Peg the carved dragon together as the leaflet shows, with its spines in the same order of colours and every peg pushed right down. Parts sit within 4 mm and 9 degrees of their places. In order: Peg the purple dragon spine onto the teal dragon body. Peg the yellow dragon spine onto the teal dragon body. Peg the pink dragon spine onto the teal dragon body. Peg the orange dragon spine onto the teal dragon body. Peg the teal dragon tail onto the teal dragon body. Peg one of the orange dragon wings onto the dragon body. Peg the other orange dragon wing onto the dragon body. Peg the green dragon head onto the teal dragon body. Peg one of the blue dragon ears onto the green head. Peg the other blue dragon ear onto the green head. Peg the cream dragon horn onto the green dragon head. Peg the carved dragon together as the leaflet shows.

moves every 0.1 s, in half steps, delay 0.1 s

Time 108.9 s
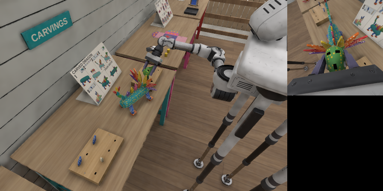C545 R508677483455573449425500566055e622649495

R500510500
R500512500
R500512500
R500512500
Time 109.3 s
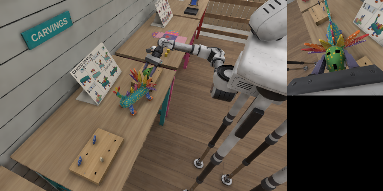C545 R508679483455573449425500566055e622650495

R500510500
R500510500
R500510500
R500512500
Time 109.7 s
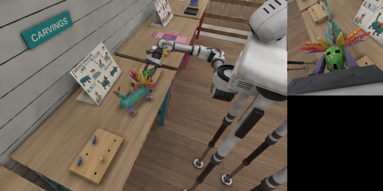C545 R508682483455573449425500566055e622651495

R500512500
R500512500
R500512500
R500512500
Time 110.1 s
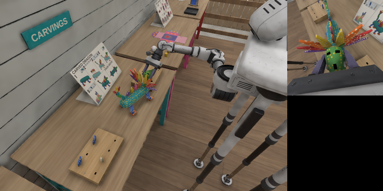C545 R508684483455573449425500566055e622652495

R500510500
R500512500
R500500500
hold
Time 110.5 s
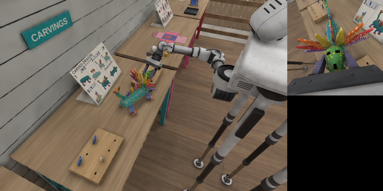C545 R508685483455573449425500566055e622653495

hold
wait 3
R500500500500500500519
hold
hold
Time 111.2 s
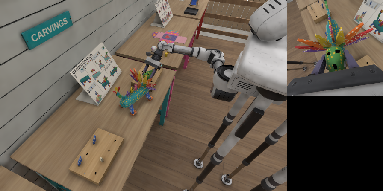C545 R508685483455573449425500566055e622653495

hold
hold
hold
R498496500
R498478498
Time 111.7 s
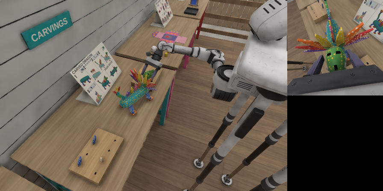C545 R508685483455573449425500566074e622653495

R497454496
R492428489504498497500
R480412477509498495500
R464418457513496494500
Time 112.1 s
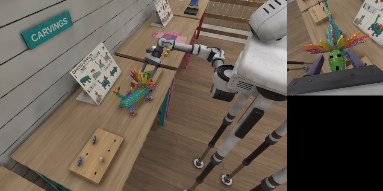C545 R507674481456575450425500566074e619644496

R449438439515496494500
R437468426515494494500
R432490419515492492500
R430506417515492492500
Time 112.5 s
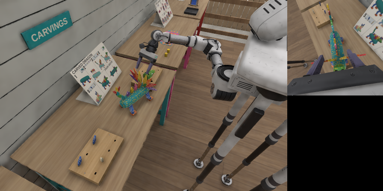C545 R496663468462582457422497563074e604632497

R430512417515494492500
R430514417515494492500
R430514417515492492500e395458472
R430514419515492492500
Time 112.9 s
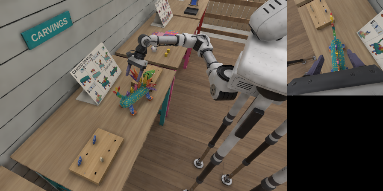C545 R481665451470588464419496558074e583623493

R430514419517494492500
R432514417517494492500
R435516414517494492500
R439520414517494492500
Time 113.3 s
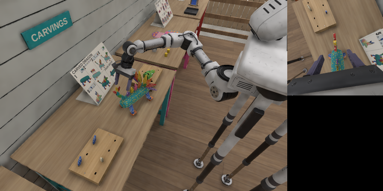C545 R467668434478594473416496553074e560617483

R441526413515494492500
R445536415515492492500
R450548416513492492500
R455558422513494492500
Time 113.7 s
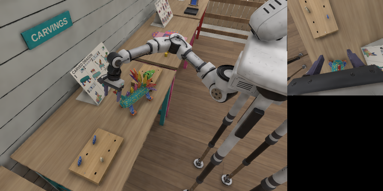C545 R455675416486597482413496548074e540617467

R457566425511494492500
R461572427509494493500
R462576429509494493500
R462578431509494495500
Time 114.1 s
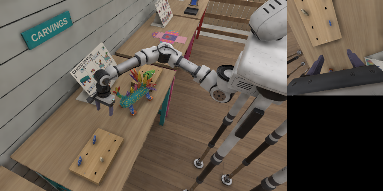C545 R446689400493599489410499544074e525625451

R462578431509494495500
R464574434507494495500
R465566438506496497500
R470556448504498499500
